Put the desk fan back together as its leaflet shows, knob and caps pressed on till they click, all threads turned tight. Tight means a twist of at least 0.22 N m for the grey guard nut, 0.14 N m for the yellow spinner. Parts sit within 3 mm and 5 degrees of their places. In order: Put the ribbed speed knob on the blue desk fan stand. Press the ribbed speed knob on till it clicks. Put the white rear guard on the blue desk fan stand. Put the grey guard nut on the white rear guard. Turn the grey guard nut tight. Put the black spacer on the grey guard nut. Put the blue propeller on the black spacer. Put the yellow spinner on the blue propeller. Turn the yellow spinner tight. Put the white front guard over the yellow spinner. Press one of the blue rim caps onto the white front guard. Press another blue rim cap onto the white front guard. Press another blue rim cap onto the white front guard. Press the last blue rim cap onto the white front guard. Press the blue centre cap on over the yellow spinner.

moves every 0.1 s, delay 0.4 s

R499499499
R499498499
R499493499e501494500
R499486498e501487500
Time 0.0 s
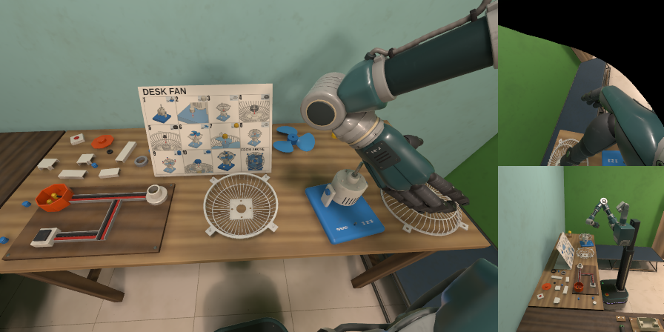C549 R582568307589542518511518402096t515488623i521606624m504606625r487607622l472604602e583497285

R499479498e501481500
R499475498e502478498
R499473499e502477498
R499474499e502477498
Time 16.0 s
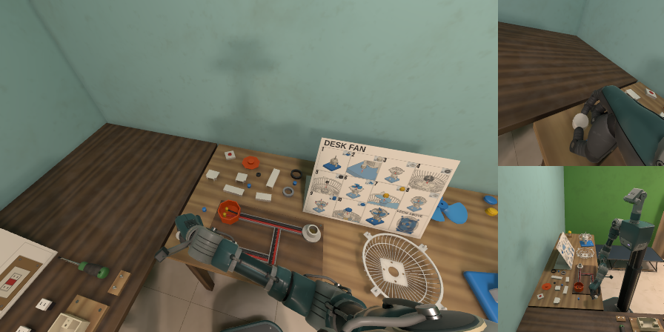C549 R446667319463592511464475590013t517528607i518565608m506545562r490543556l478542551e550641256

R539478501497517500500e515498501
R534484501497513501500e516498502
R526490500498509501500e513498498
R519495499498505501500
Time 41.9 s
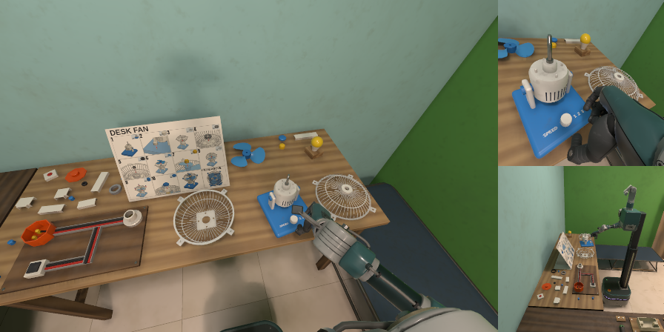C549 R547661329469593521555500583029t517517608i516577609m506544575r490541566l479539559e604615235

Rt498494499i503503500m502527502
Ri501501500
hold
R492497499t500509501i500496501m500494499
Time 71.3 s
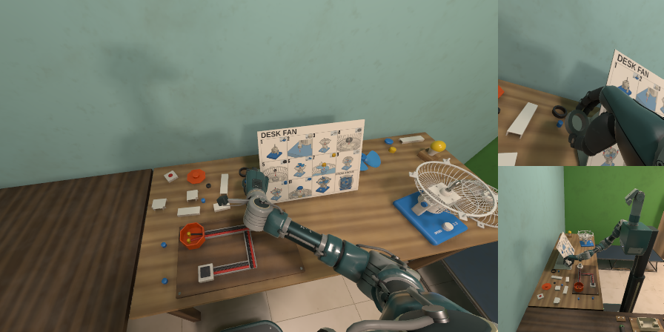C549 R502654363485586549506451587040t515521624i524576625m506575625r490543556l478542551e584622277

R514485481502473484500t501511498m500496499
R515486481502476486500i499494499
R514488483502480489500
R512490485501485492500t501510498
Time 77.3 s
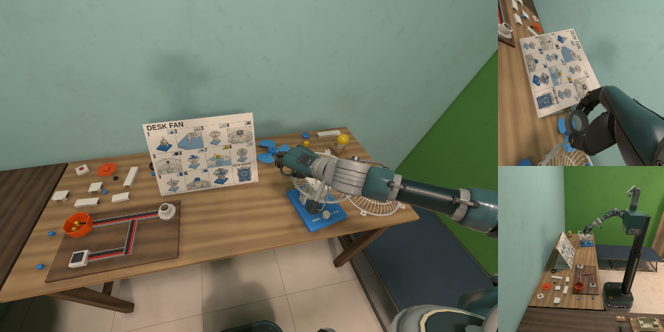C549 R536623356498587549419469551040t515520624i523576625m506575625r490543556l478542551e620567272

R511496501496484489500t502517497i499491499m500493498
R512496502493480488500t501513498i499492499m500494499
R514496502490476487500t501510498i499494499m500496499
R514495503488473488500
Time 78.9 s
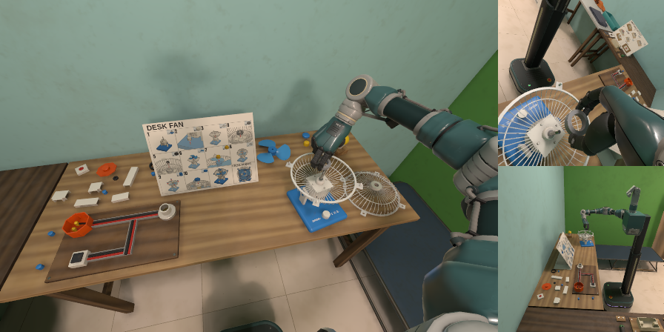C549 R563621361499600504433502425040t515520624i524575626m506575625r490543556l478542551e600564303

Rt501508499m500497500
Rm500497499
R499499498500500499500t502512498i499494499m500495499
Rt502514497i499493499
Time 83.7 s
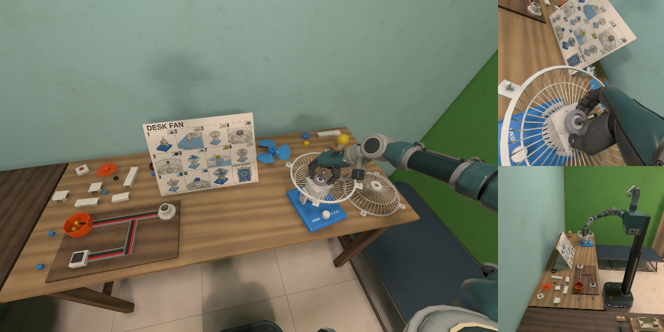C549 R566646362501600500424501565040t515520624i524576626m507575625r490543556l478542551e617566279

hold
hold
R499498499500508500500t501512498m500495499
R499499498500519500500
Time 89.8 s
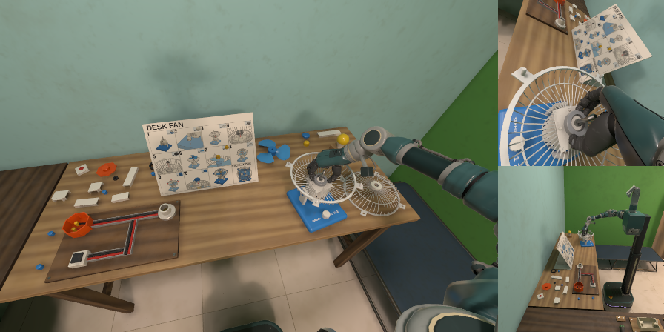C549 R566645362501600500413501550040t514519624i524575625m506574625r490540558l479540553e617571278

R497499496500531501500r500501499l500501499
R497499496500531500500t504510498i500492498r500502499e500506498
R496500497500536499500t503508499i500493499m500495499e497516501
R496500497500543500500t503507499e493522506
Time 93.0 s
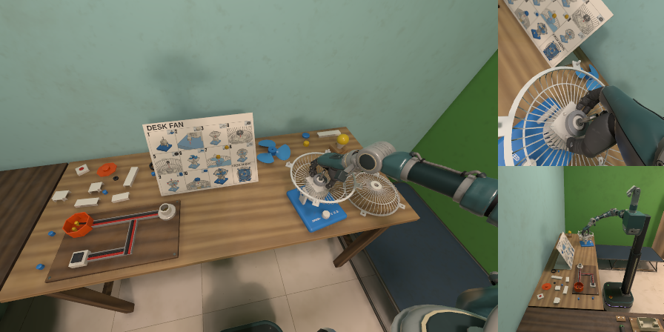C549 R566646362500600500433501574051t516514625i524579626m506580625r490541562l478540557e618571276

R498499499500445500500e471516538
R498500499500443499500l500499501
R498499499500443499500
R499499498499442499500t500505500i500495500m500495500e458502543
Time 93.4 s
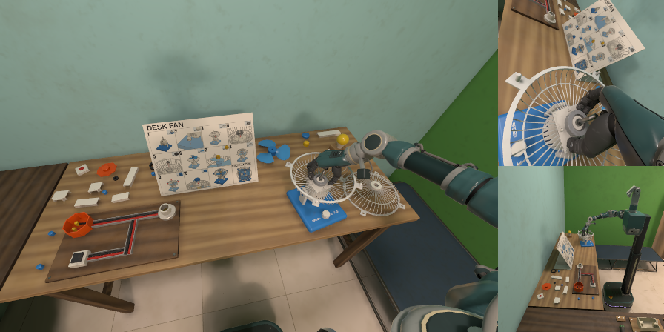C549 R566645362500600500402500519051t515514625i524579626m506580625r490541565l479540559e612577284

R499499498499442498500
R500498498500451498500t500505500i500495500m500495500
R500499498499471498500i500497499m500499499
R501499498499498498500t500514497i499493498m500495498r500500498l500500498
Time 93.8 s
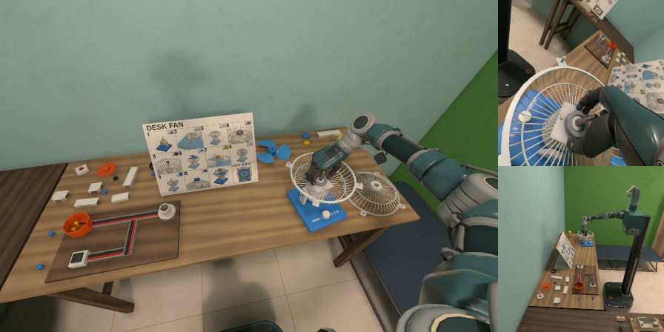C549 R565645361499600501412499452051t515514625i524579626m506580625r490541566l479539560e598581300

R500500498500528499500t501524494i499489497m500490497r500500497l501500497
R500500498501548499500t502525494i499488498m499489497r500500497e530500475
R500499498501557500500t502523495r500500497l501501497
R500499498500559500500t503520496r500500497
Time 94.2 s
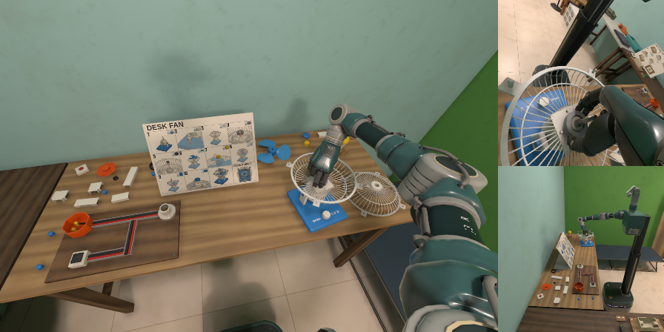C549 R566645361499600500451500413043t516517625i524574625m506575625r490541566l479539560e590580307

R500499498500559500500t503518496i498491498m500492498r500500497l500500498
R500499498501558500500t503515497i499492499m500493499r500500497l500500498e534484460
R500499498501556500500t503514498i499493499m500494499l500500498
R500499498501552500500t503512498i499493499r500501497l500501498
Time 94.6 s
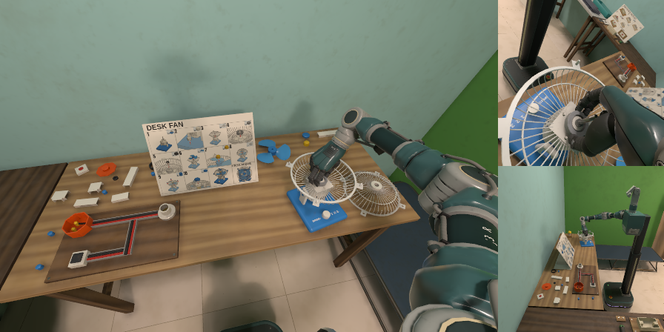C549 R566645361500600500405500470039t514519624i524573625m506574624r490540561l479540555e604580294

R500500497501544500500t502511499i499493499m500494499l500501498
R499499497502537500500t502510499i499494499m500495499
R499499497501533500500t502509499r499501499l500501499
R499500497500532500500t502508499i499495499m500496499
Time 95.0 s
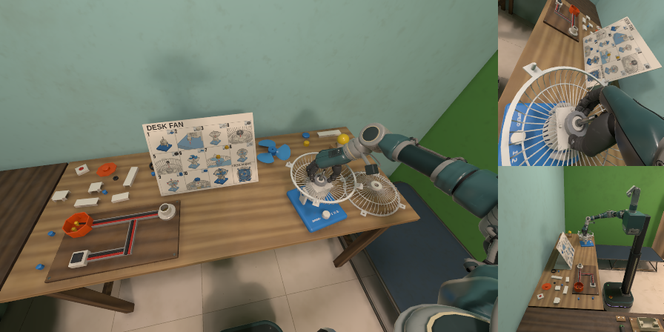C549 R566646361501600499407501538040t515519624i524574625m506574625r490540559l479540553e615573280

R498500497500532500500t502507499r500502499
R498500497500532500500t502506499r500501500
R498500497500532500500e499508499
R498500497500537499500t502507499i499494499m500494499
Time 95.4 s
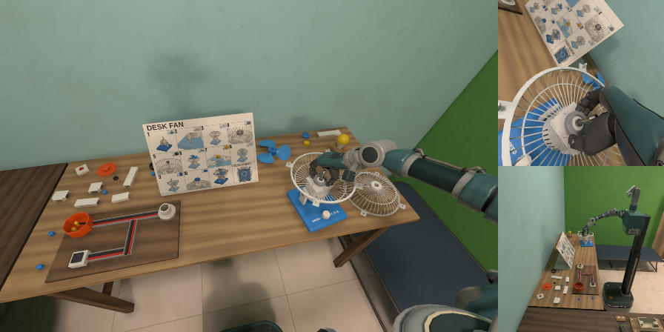C549 R566646361500600499443501582041t515519625i524574626m506575625r490542557l478541551e619569275

R498500497500542499500t503509499i499493499
R498500498500548499500t503510498i499492499m500492498
R499500498500553499500r500500499
R499500498500557499500t501509498
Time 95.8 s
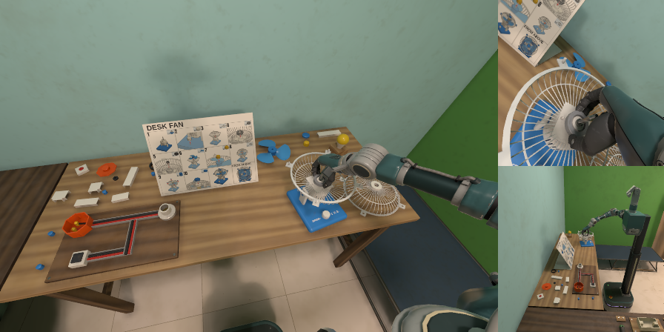C549 R566646361500600499487501599041t515520624i524575625m506575625r490543556l478541551e618572274

R499500498500559499500m500493498e469530534
R498499498500549499500
R498499498500527498500t499511498r500501500
hold
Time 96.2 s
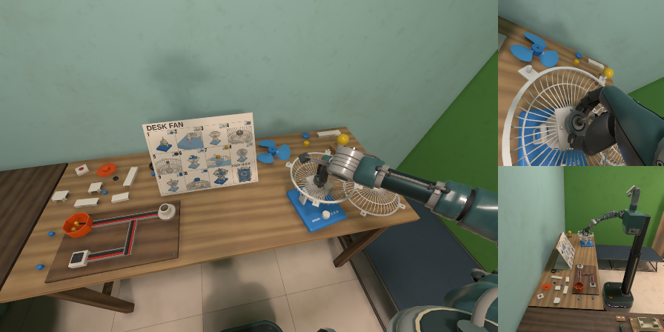C549 R566646361499600500547501588040t517520624i524575626m506575625r490543556l478541551e612582282

hold
R499499498500499500500t500509499i499493499m500494499
R499499498500497500500t500503500i500497500m500498500
R499499498500495500500t500499500i500501500m500501500
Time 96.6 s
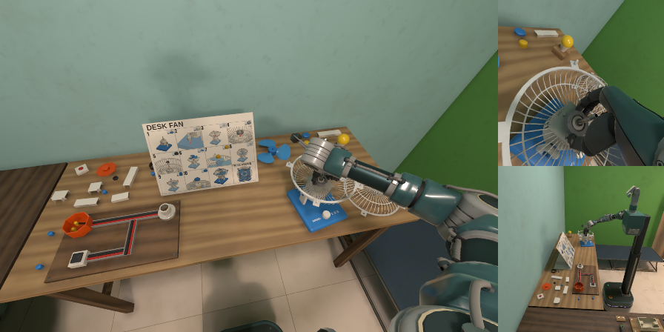C549 R566645361500600500586500551040t516520624i524574626m506575625r490543556l478541551e605587290

R499499498500490499500t500499500i500501500m500501500
R499500498500474499500t499498500i500502500m500502500
R499500498500456500500t499498500i500502500m500502500
R499499498500445500500t500497500i500503500m500503500
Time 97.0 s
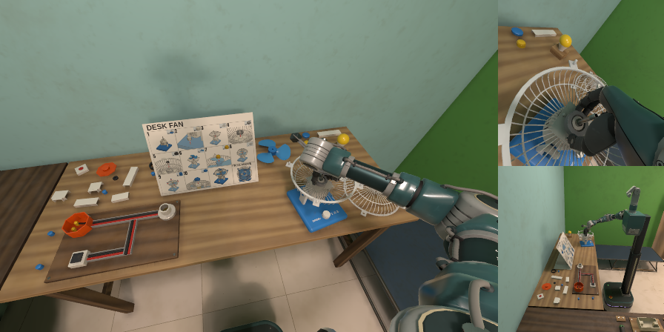C549 R566645361500600501585500553041t516519624i524575626m506575625r490543556l478541551e605587289

R499498498500443500500t500497500m500503500
R499498499500447500500i500502500m500501500r500499501l500500501
R499499499501452501500r500498502e513474484
R499499499501457501500r500498502l500499501
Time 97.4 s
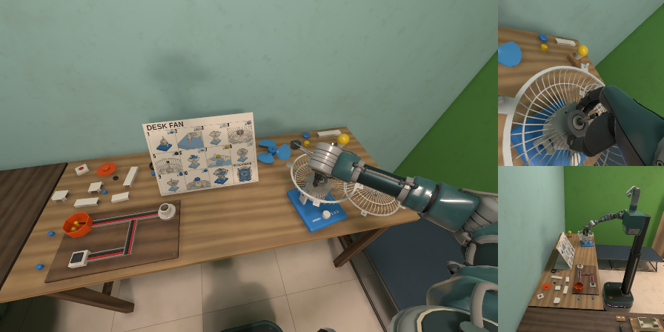C549 R566646361500600500546500589048t516516624i524579626m506579625r490543556l478541551e613580281

R500498500501463501500l500500501
R500498500501467500500r500500502l500500501
R501499500501468500500l501500502
R501499500501467500500t499500500r500499503l500500502
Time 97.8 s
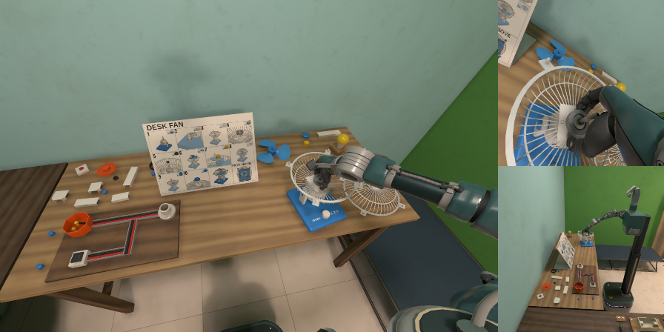C549 R566646361501600499486501599051t516514624i524580626m506580625r490542558l478541552e619571275

R500499500501467500500i500499500r500498503l501498504
R499499499500467500500r500498503
R498500499500463500500r500500502l500500502
R498499499500456500500r500500502l500500502
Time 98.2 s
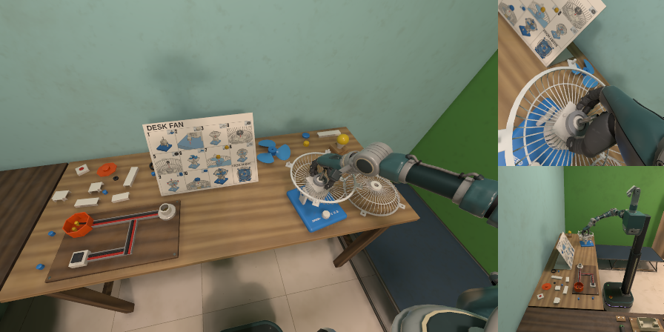C549 R566646361501600499442501582051t516514624i524580626m506580625r490541560l478541554e618570275

R498499499500449500500r500500502
R498499499500445499500r500500502
R498499499499443499500l501500501e464513544
R498499499499443499500r500501501
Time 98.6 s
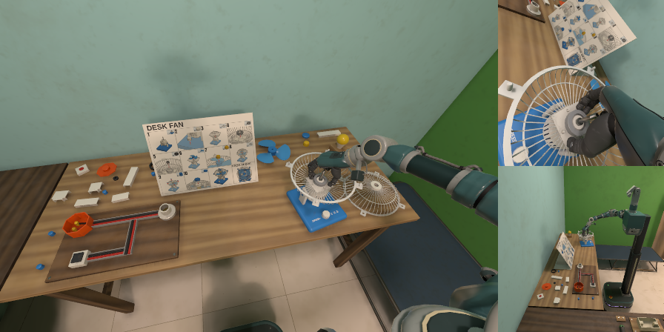C549 R566646362500600500407500536051t515514624i524580626m506580625r490540564l478540558e615575281

R498498499500442499500t500504500i500495500m500495500l500500501e459501543
R499499498500442499500t500505500
R500498498500451498500t500505500i500494500m500495500
R500499498499471498500t500505499i500497499m500498499
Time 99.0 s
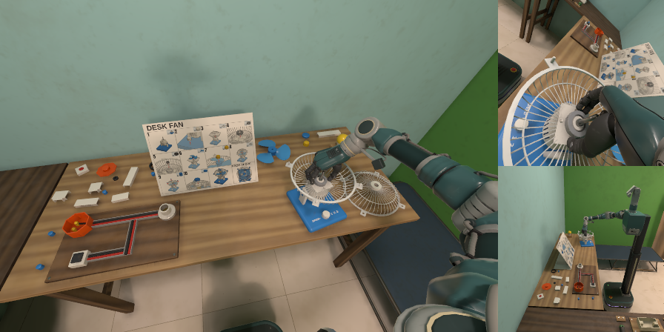C549 R566645362499600500408500460051t515514624i524579626m506580625r490540566l479539559e602581296

R500499498499498498500t500514497i499493498m500495498r500500497l500500497
R500499498500528499500t501523495i499490498m500492497l501500497e514499490
R500499498501548499500t501521496r500500497
R500499498501557500500t502521496i499489498m500490498r500500497l501501498
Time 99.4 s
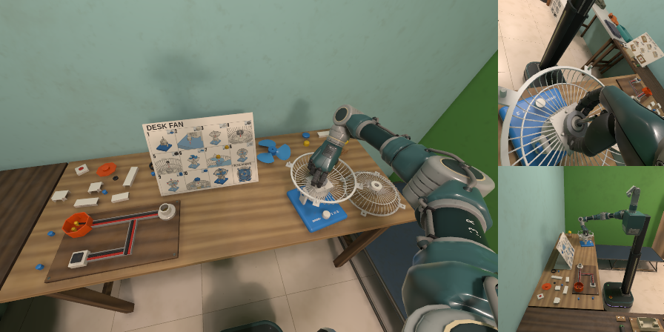C549 R566645361499600500448500414043t516517625i524574626m506574625r490540566l479539560e590580307

R500499498500559500500t503519496m500491498l501500498
R500499498500559500500t503516497i498491499m500492499r500500497l500500498e537490459
R500499498501558500500t503514498i498493499m500494499r500500497l500500498
R500499498501556500500t503512498i498494499m500495499l500500498
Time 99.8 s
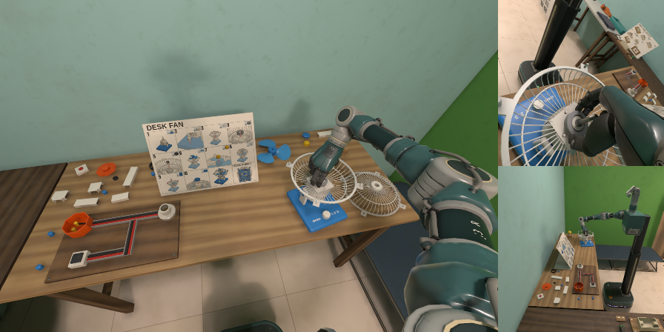C549 R566645361500600500418500442040t514519624i524573625m506574624r490540563l479539557e600580298

R500499497501552500500t503510499i499494499m500496499r500501497l500501498
R500499497501545500500t503508499i499495499l500501498
R499499497501537501500t503507499m500496499r499501499
R499499497501533501500t503506499r499502499l500501499
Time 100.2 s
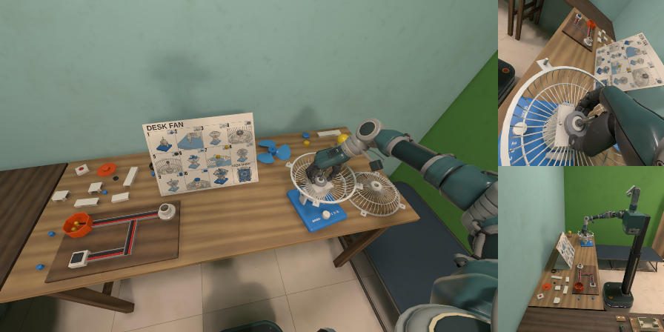C549 R566646361501600500402501519040t514519624i524574626m506574625r491540559l479540554e613575283

R498499497501532500500m500495499
R498499496500532500500t503508499i499493499m500494499
R498499496500532500500t503510499i499492499
R498499497500532500500t503511498m500493498
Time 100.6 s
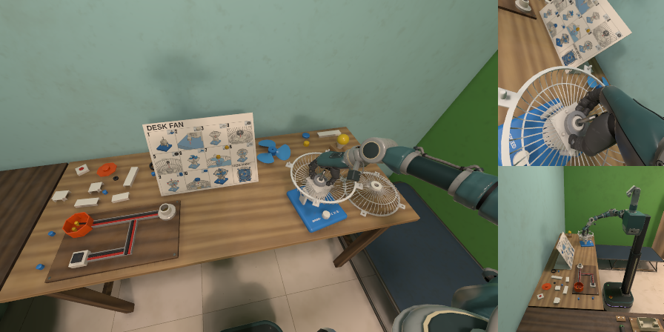C549 R566646361500600499430500571041t514519624i524574626m506575625r490541557l479541552e618570275

R497499497500537499500t503509499m500492498
R498499497500542499500t503508499i499493499m500494499
R498499498500548499500t503506499
R498499498500553500500m500495499
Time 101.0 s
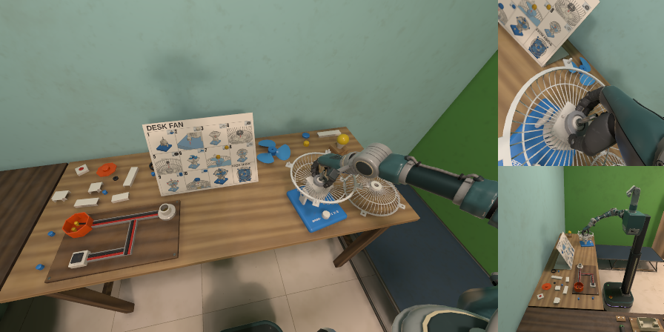C549 R566646361500600499468500595040t515520624i524575626m506576626r490543556l478542551e619570274

R498499498500557499500t501505499i499493499
R498499499500559499500m500494498
R498499499500549499500
R498498498500527499500t500507499i499493499
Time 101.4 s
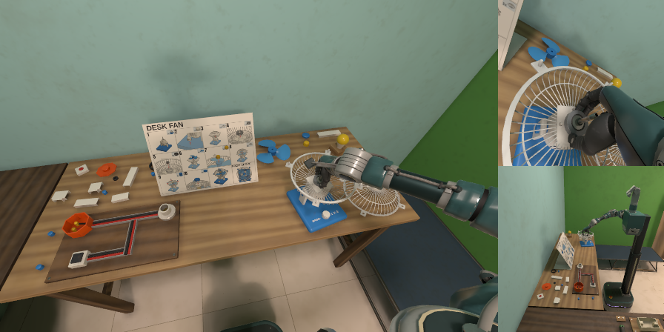C549 R566646361500600499528501596041t516520624i524575626m506576626r490543556l478542551e614577280

Rt501509499i499492499m500494499
R499498498500501499500
hold
Rt500507499i499494499m500495499
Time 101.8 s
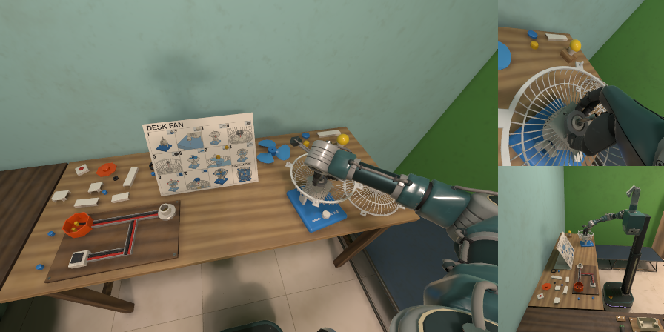C549 R566646361499600500584501554041t516519624i524575626m506575625r490543556l478542551e605587290

R498499498500499500500t500503500i499498500m500498500
R498499498500497500500t500499500i500501500m500501500
R498499498500495500500t500499500i500501500m500501500
R499499499501492499500t500498500i500501500m500502500
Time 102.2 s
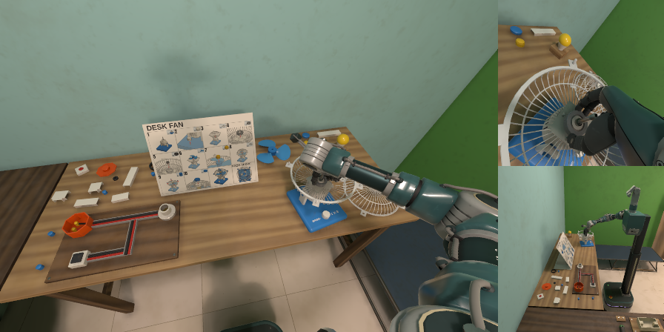C549 R566646361500600500586500551040t517519625i525575626m506575626r490543556l478542551e604587290

R499499499501476499500t500497500i500501500m500502500
R499499499500457500500t500495500i500505500m500504500r500500501l500500501
R500499498500445500500t499497499i499504499m500503499r500499502
R500498498501443500500i499501499m500501499r500498506l501498505
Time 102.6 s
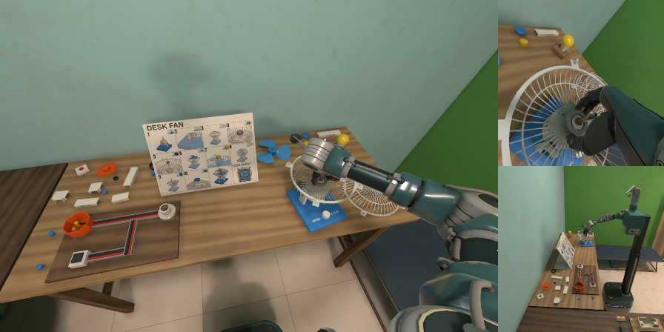C549 R566646361500600500583500556044t517518625i525577626m506577626r490543556l478542551e605587289

R499498498501447500500t499499500r500499504l500499503
R499498499500452501500l500499502
R499499500500457501500r500500502l500500502e508481491
R499498500501462501500m501499500
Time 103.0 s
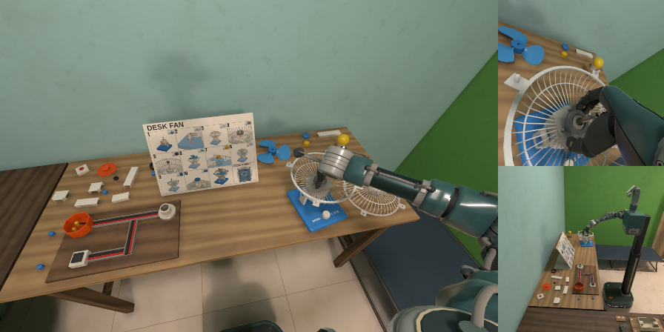C549 R566646361501600500520500598051t516514624i524580625m506580625r490541560l479540555e615577279

R500498500502466500500t499501500r500500502
R501498499501468500500r500500502l500500502
R501499500501468500500r500500502
R499499501501467500500r500500502
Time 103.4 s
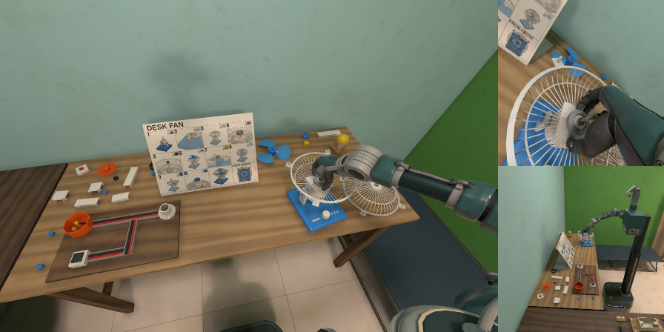C549 R566646361501600499463501593052t516513624i524580625m506580625r490541563l478540557e619570274

R499499500500466500500
R498499499500463500500r500499501l501499501
R498499499500456500500
R498499499500450500500
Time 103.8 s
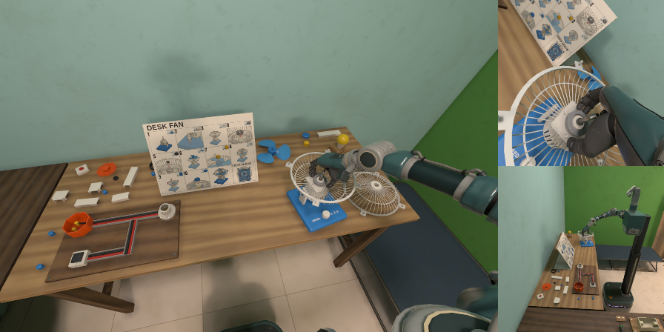C549 R566646362501600500430501571051t515514624i524580625m507579625r490541565l478540559e618570276

R498499499500446500500
R498499499499444499500
R499499499499443499500e460509545
R499499498499442499500t500504500i500496500m500497500e459499543
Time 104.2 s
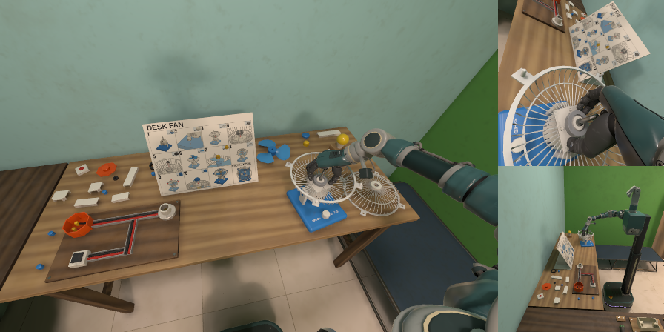C549 R566646362500600500402500520051t515514624i524580625m507579625r490540566l479539560e612577284

R499499498500442499500t500505500i500495500m500495500
R499498498500449498500i500495500
R499499498500469498500t500501500i500499500m499500500
R500499498500495498500t500511498i500496499m500497499r500501498l500500499
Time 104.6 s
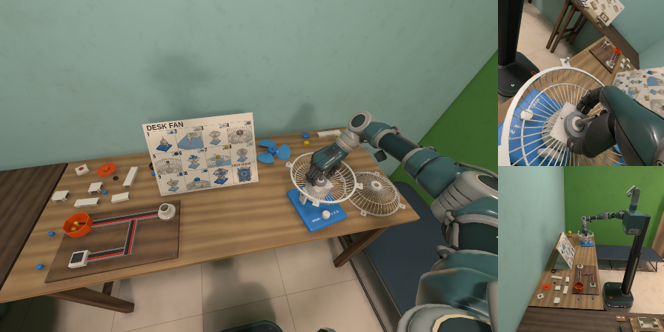C549 R566645361499600500417499445049t515515624i524579625m507579625r490540566l479539560e598580300

R501500498500525499500t501523495i499491498m500492497r500500497l500500497
R501500498500546499500t502530492i499487497m500488496r500500497l501500497e526500479
R500499498500557500500t504526493i498488498m499491498r500500497
R500499497500559500500t505525494i498487498m499489498r500500497l501501497
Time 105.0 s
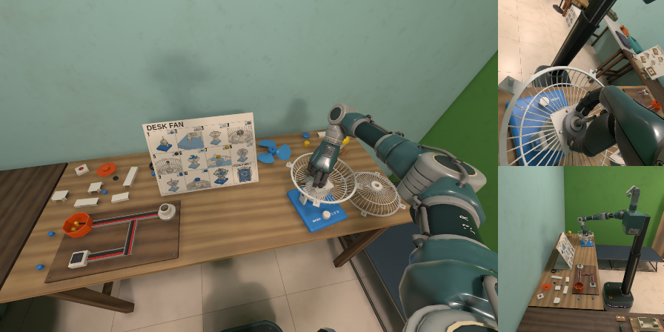C549 R566645361500600500446500416041t515518624i524574625m506574624r490540565l479539559e591580307

R500499497500559500500t506523495i498488498m500490498r500500497
R500499497501559500500t505520496i499490498m500492498r500500497l500500498e535486459
R500499497501557500500t505517497i499492499m500494499r500501497l500500498
R500499497501554501500t505512498i500494499m500496499l500500498
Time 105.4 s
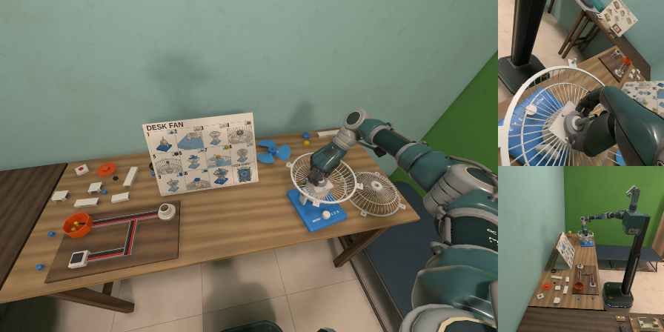C549 R566645361500600500403500477039t513520624i523574625m506573624r490540561l479540555e603580295

R499499497501546501500t505509498i500495499m500496499r500501498l500501498
R499499496501538501500t504508499m500497499
R498499496500533500500i499493499m500496499r500501499l500501499
R497499496500532500500t504511499i499491499m500494499l500501499
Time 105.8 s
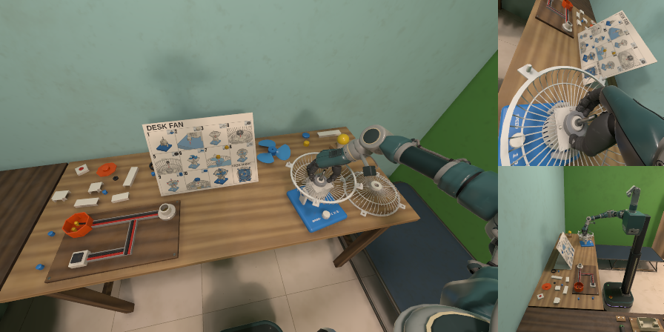C549 R566646362501600500410501544040t514520624i524575625m506574625r490541558l479540553e615573280

R497499496500532500500t504513498i499490499m500492498r499501499
R497499496500532501500r499501499
R496499496500532500500t504511498i499492499m500494498
R496499496500536500500t504509499i499493499m500495499
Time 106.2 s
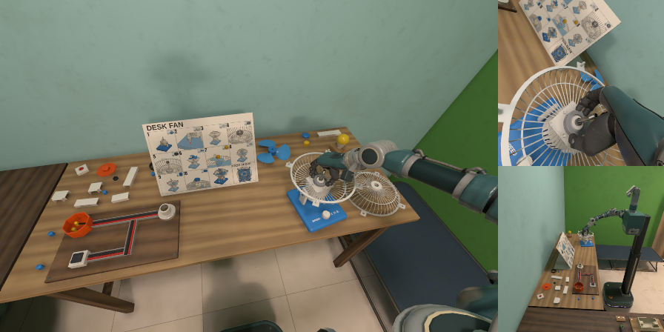C549 R566646361501600500447501585040t515520624i524575625m506574625r490542557l478541551e619569274

R496499497500542500500t504508499e493517508
R497499498501548500500t504507499e489523514
R497499498501553500500i499493499
R497499499500557500500t502506499
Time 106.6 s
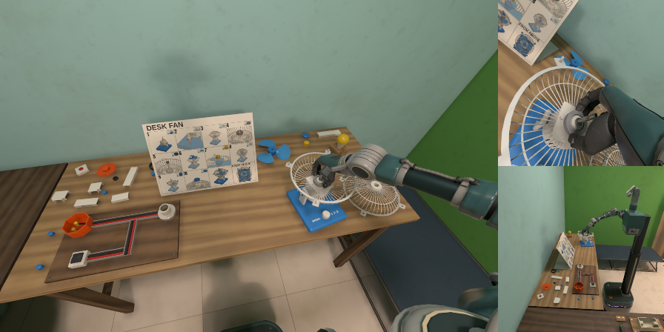C549 R566646361501600499485501599040t515521624i524576626m506575625r490542556l478542551e618570274

R497499499500558500500i499492499
R497499499500550499500
R497499499500529499500t501508499e481513519
R498498499500511499500m501496499
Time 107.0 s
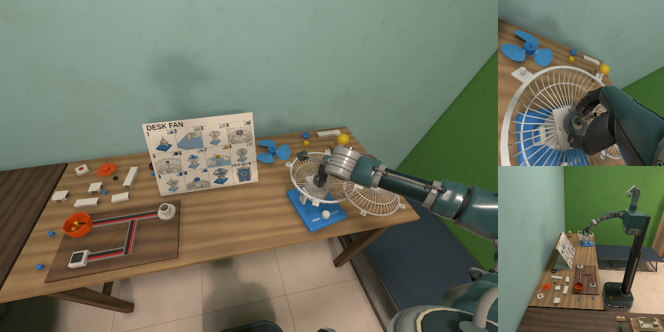C549 R566645361499600500562501578040t516520625i524576626m506574625r490542556l478542551e612581282

R498498498
hold
Rt501507499i499494499m500497499
R498499499501499500500t500503500i500497500m500498500
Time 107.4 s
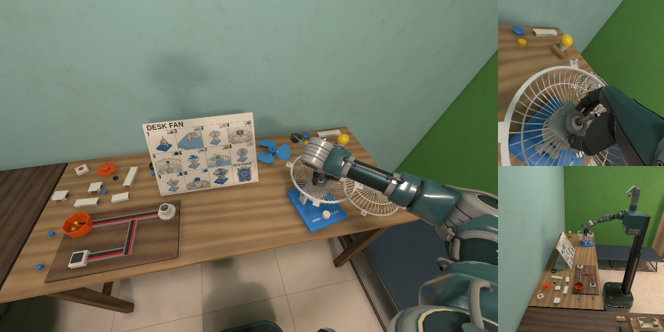C549 R566645361500600500586500552040t516519625i524575626m506574625r490542556l478542551e605587290

R498499499501498500500t500499500i500501500m499500500
R498499499500496500500t500499500m500501500
R498499499500493500500t500498500i500501500m500502500
R499499499500477500500t500497500i500502500m501502500
R499499499500459500500t500495500i500504500m500504500
